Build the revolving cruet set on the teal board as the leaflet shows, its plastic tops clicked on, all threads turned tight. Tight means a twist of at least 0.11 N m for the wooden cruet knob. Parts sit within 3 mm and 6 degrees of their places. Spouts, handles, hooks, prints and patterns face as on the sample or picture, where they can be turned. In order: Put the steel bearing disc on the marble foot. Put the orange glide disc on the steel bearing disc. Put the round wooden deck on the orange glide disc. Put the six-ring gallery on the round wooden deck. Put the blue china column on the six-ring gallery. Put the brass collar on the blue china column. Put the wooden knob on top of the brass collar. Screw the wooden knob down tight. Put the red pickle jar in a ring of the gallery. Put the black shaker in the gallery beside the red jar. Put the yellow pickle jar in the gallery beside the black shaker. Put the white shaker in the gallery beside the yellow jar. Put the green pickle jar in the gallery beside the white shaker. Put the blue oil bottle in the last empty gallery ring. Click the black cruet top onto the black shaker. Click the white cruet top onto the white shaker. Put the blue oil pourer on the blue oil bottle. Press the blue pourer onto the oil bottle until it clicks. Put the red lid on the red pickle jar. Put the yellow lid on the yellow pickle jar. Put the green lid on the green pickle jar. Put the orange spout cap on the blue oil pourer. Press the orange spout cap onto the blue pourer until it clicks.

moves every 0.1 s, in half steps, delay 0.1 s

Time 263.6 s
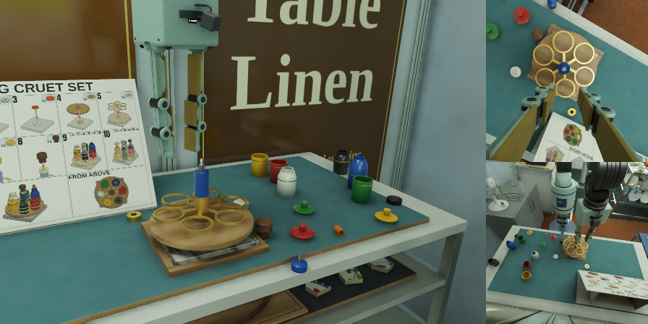C519 R468551416501600500433500426045e538398346

R430578535
R432580534
R434578533
R437580532
R441578530
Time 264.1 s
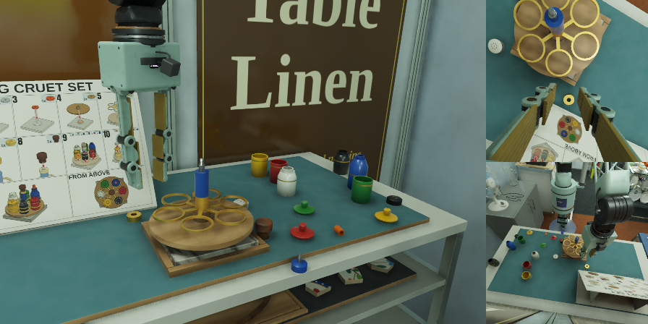C519 R450569424501600499433500426045e522417357

R455566522502500504500
R473548514
R489526505
R496516502
hold
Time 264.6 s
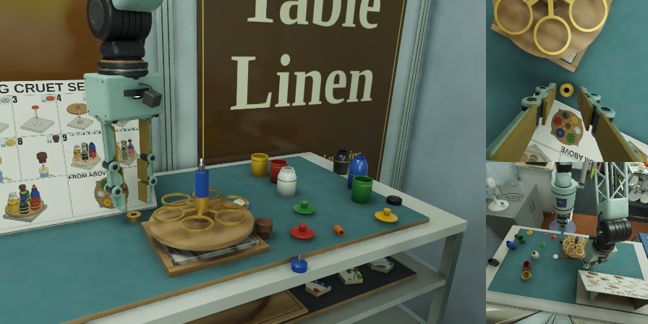C519 R442582428500600499433500426045e514431363

hold
hold
hold
R500520500
R500536500
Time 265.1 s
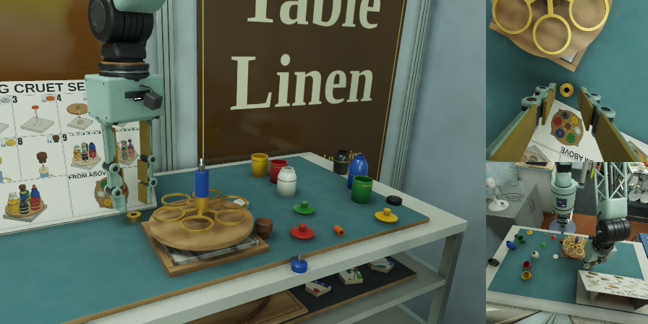C519 R442582428500600500433500426045e514431363

R500542500
R500528500
R502514499
R500506500
hold
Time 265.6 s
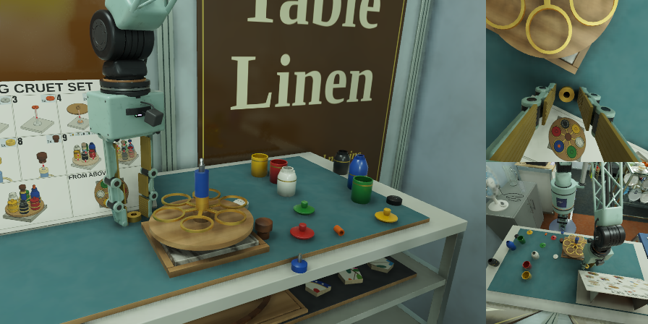C519 R443590428500600500433500426045e512434364

R498500501500500500481
R500500500
hold
hold
hold
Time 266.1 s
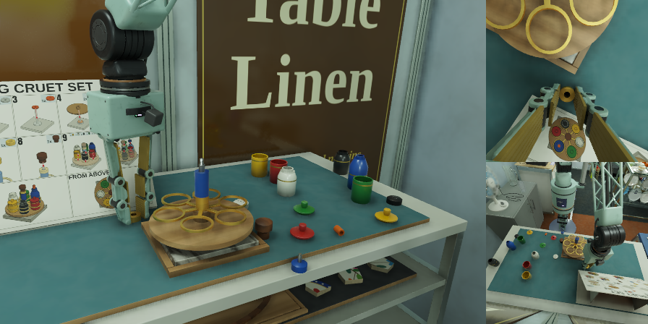C519 R442590428500600500433500426029e512434364

hold
R500468500500498500496
R502432499
R509400496500496500500
R516396493500494500500
R529396485499492498500
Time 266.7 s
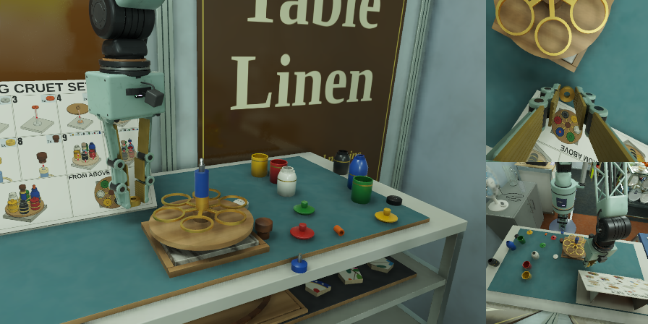C519 R443578428499600501434500425028e516427361

R540398481499492498500
R556412473497490497500
R570424465497490497500
R583440459497492497500
R590452456497494497500
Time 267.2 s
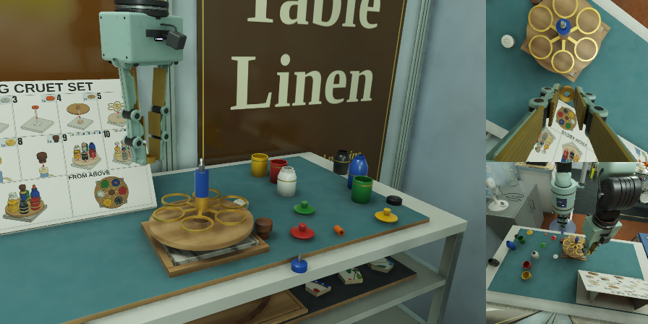C519 R455554422499600501440500420028e529408352

R596464454497494497500
R591474454497494497500
R574486463498492496500
R551500476498492495500
R524508490
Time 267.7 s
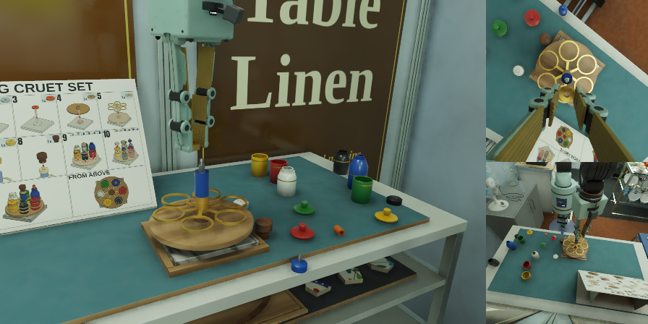C519 R478545411498600501446500416028e546391341

R507510497
R500506500
hold
hold
hold
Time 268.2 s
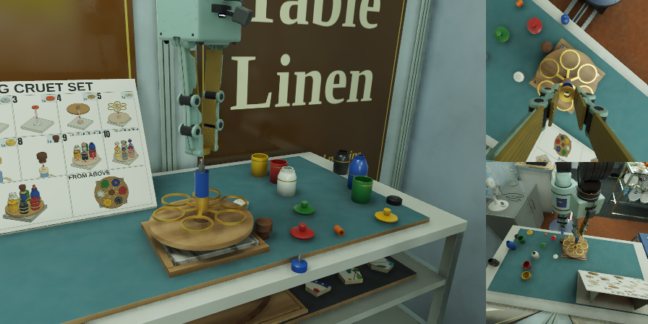C519 R480547410500600500447500415028e545392342

R500510500
R502518499
R500524500
R500520500
R500520500
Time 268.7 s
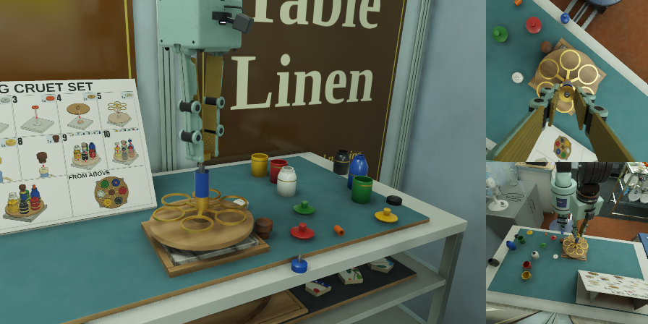C519 R480550410500600500447500415028e544393343

R500518500
R500510500
R500504500
hold
hold
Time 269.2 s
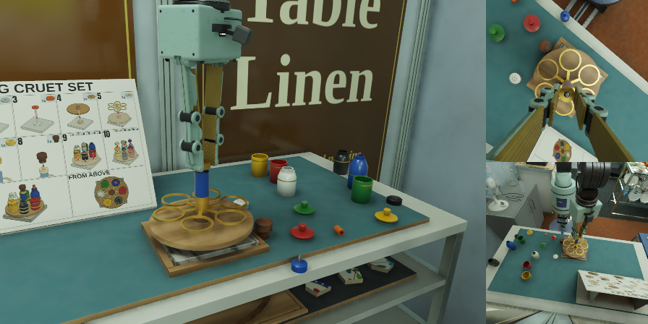C519 R480554410500600500447500415028e543394344

R500506500
R500512500
R500512500
R500506500500500500510
R500502500500500500509
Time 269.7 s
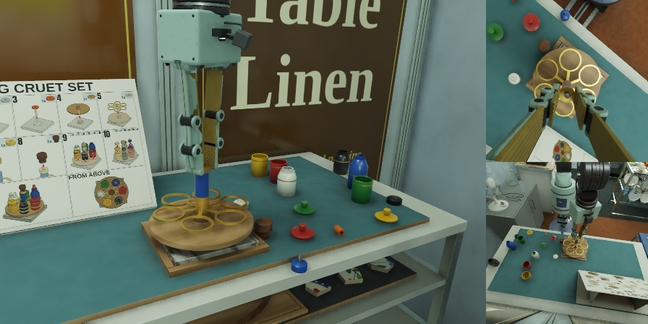C519 R480555410500600500447500415028e542395345

hold
hold
hold
hold
R500466500
R502436499500498500500
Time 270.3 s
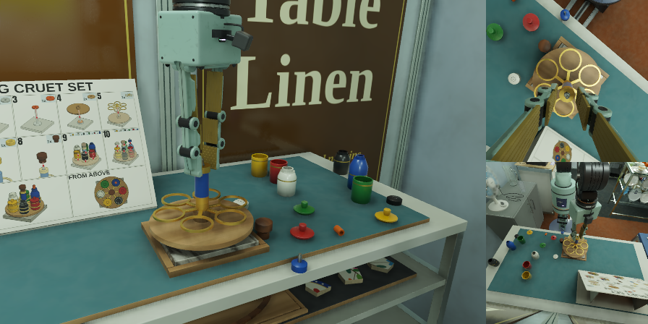C519 R480555410500600500447500415038e543394344

R504428498500488500500
R507452501500474500500
R514478503500466500500
R526492504500462500512
R537512505500462500500
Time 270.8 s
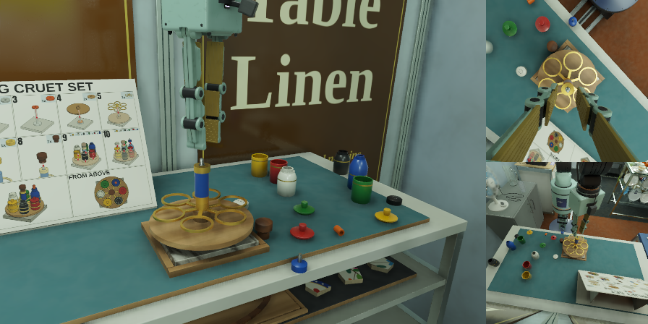C519 R482543410500600500464500407038e549389340

R547530508497462499500
R559546509499462498500
R565558509500462500500
R569568509500462500500
R570572511500462500500
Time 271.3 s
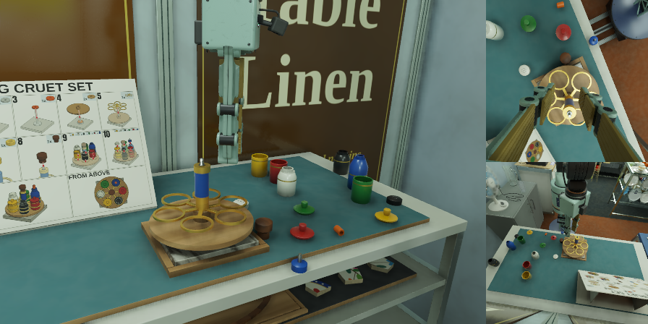C519 R494551412500600500494500400049e552390344

R561572510502462499500
R552566508502462499500
R539560505501462497500
R530554504501462497500
R519546503502466499500
